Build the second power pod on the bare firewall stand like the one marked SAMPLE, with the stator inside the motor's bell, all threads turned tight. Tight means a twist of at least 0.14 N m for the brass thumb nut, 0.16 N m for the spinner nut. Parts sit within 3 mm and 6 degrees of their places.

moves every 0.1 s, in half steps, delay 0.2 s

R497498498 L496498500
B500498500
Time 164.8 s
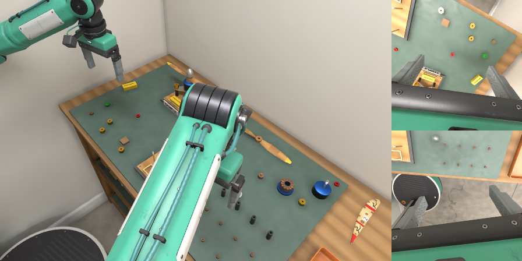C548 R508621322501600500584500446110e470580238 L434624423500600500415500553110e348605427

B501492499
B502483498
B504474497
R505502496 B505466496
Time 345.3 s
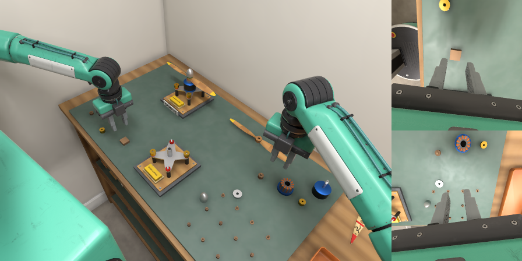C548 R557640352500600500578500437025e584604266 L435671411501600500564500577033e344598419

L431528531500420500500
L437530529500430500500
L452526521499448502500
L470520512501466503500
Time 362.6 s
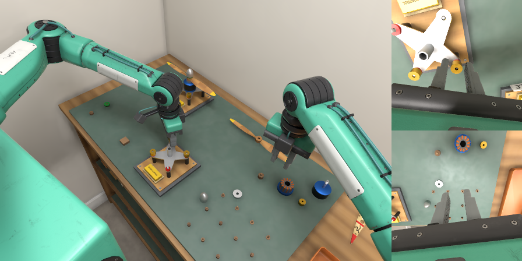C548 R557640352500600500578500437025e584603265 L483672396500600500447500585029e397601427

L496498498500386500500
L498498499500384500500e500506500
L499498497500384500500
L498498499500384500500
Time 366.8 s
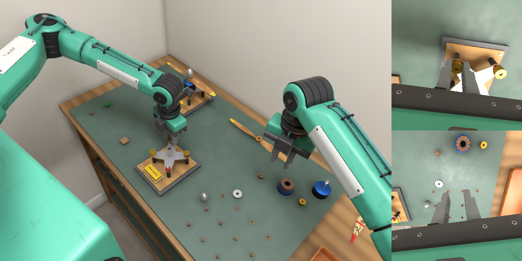C548 R557640352500600500578500437025e584603265 L483672396501600500549499413017e398596427

hold
hold
hold
hold
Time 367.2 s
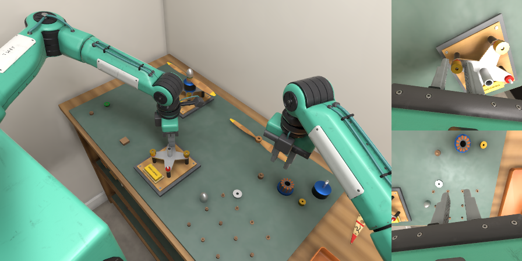C548 R557640352500600500578500437025e584603265 L483672396501600500509500400028e398595427

L496500498500454500500
L498500499500408500500e502506501
L498498499500386500500
L498498499500386500500e502502501
L496498498500386500500
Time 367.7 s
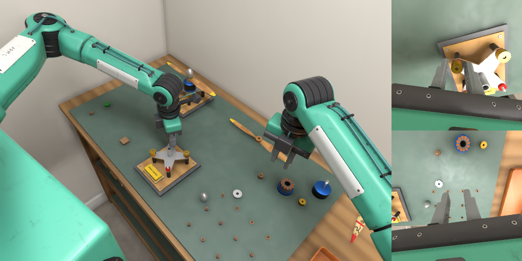C548 R557640352500600500578500437025e584603265 L483672396501600500549499413028e398596427

L498498499502386501500
L498498499502384501500e504504500
L498500499500384500500
L498498499500386500500
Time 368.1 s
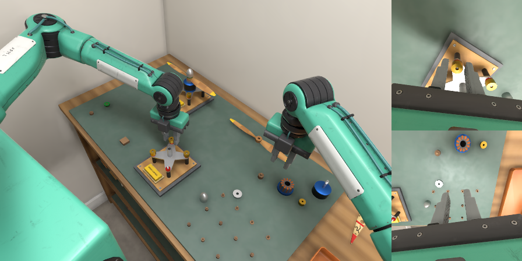C548 R557640352500600500578500437025e584603265 L483672396500600500597500476028e398597427

L498498499500384500500
L498498499500384500500e503508499
L498498499501384498500
L498498499500386500500e503506499
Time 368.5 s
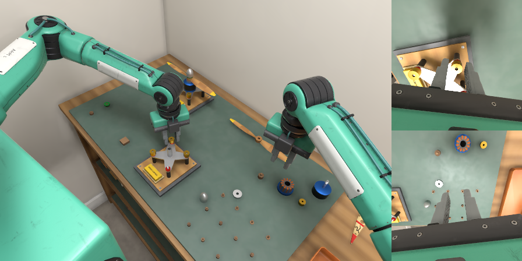C548 R557640352500600500578500437025e584603265 L483672396500600500583500555028e398599427

L496500498500386500500
L498498499500384500500e503506499
L496500498500384500500
L498498499500386500500e503508499
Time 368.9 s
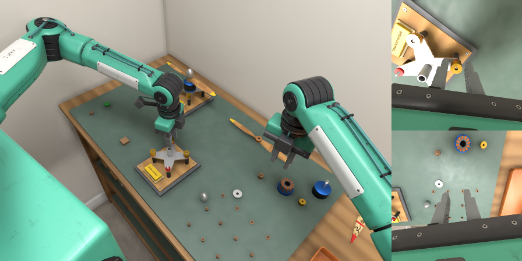C548 R557640352500600500578500437025e584603265 L483672396500600500516500599028e397600427

L498498499500386500500
L498498499500384500500e503508499
L498500499500384500500
L498498499500386500500e503508499
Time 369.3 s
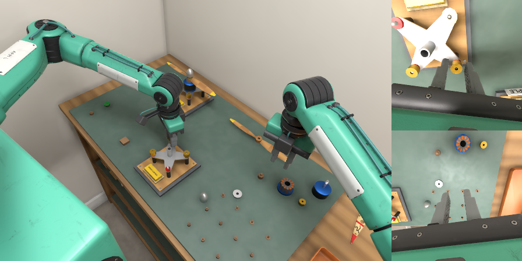C548 R557640352500600500578500437025e584603265 L483672396500600500438500579028e397602427

L498498499501386498500
L498498499501384498500e500504500
L496498498500384500500
L498498499500386500500
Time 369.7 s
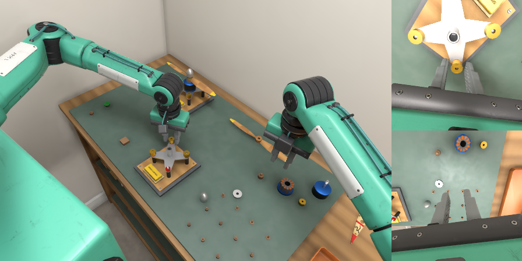C548 R557640352500600500578500437025e584603265 L483672396501600500400501508028e397603427

L498498499500392500500
L498500499500430500500
hold
L499498497500496500500
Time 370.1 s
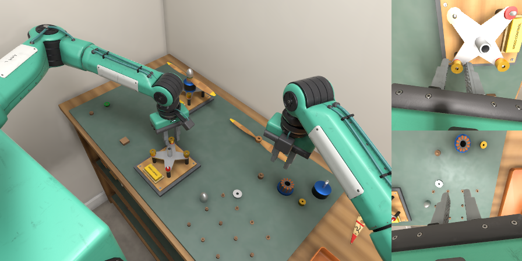C548 R557640352500600500578500437025e584604266 L483672396500600500423500436028e396605427

L499498497500500500471
hold
hold
hold
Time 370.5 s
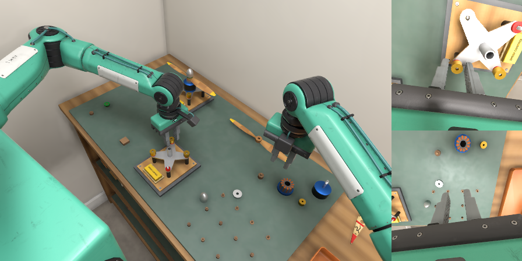C548 R557640352500600500578500437025e584604266 L483672396500600500427500432019e396605427

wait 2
L497498501500546500500e500494500
L497498501500592500500
L497498501500614500500e504488500
L498498499500616500500
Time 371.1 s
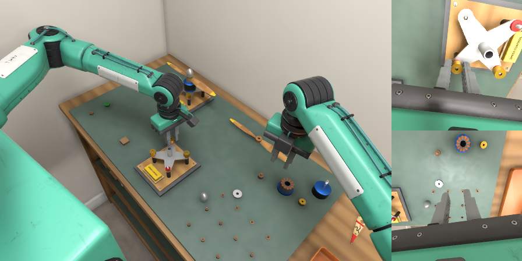C548 R558640352500600500578500437025e584603265 L483672396500600500414500449019e397604427

L498498499500616500500e504486502
L498498499500616500500
L498498499500614500500
L498498499500614500500e503496499
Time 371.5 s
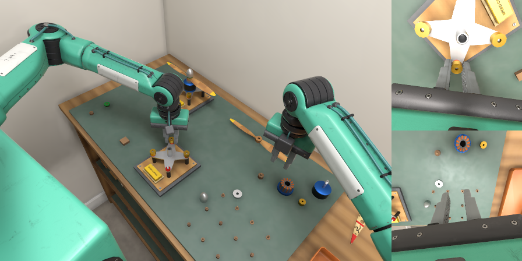C548 R557640352500600500578500437025e584604266 L483672396500600500404500529019e397602427

L498498499500614500500
L498498499500616500500e504490500
L498498499500616500500
L498498499500616500500
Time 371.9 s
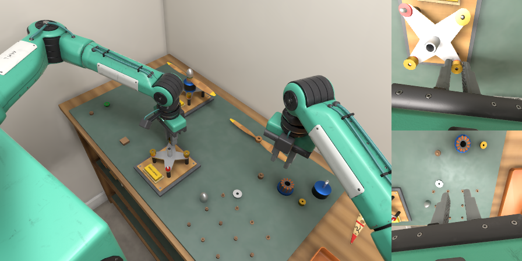C548 R557640352500600500578500437025e584603265 L483672396500600500455500590019e397601427

L498498499500616500500e504490500
L498498499500614500500
L498498499500614500500
L498498499500616500500e504492500
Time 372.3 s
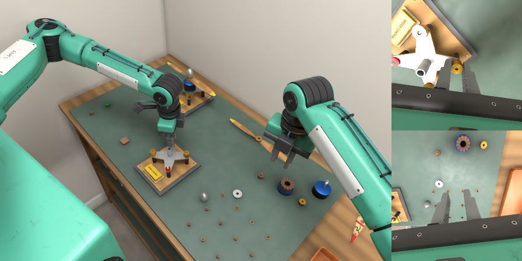C548 R557640352500600500578500437025e584604265 L483672396500600500536500593019e397599427

L498498499500616500500
L498498499500616500500
L498498499500616500500
L498498499500614500500e507492499
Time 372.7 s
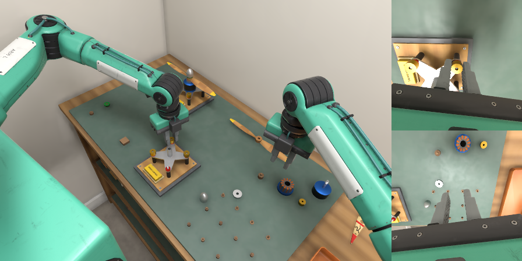C548 R557640352500600500578500437025e584604266 L483672396501600500593499537019e397598427

L498498499500616500500
L498498499500616500500
L498498499500616500500e504498500
L498498499500614500500
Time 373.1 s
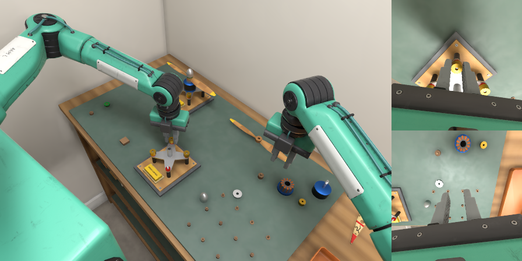C548 R557640352500600500578500437025e584603265 L483672396501600500590499457019e398597427

L498498499502616501500
L498498499502608501510e504496500
L498498499500570500500
hold
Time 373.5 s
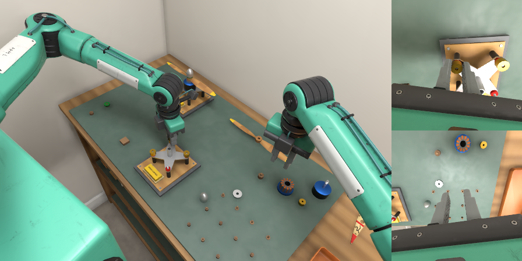C548 R557640352500600500578500437025e584603265 L483672396500600500530500405019e398596427

L496498498500504500500
hold
hold
hold
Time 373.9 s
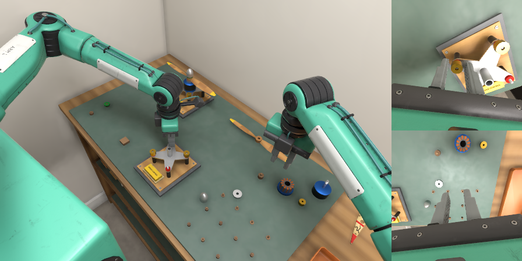C548 R557640352500600500578500437025e584603265 L483672396500600500509500400029e398596427

L498500499500454500500
L498500499500408500500e502504501
L498498499500386500500
L498498499500386500500
L498498499500384500500e502504501
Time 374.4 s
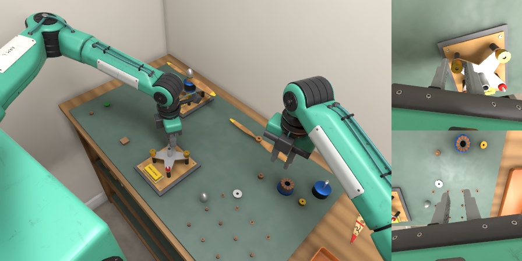C548 R557640352500600500578500437025e584603265 L483672396500600500549500413029e398596427

L498498499500384500500
L498498499500386500500
L496498498500386500500e503508499
L496500498502384501500
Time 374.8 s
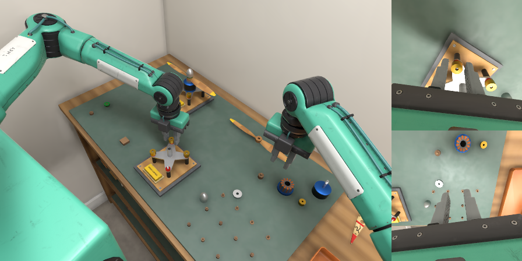C548 R557640352500600500578500437025e584603265 L483672396500600500597499477029e398597427

L498498499502384501500
L498500499500386500500e503508499
L498498499500386500500
L498498499500384500500e500506500
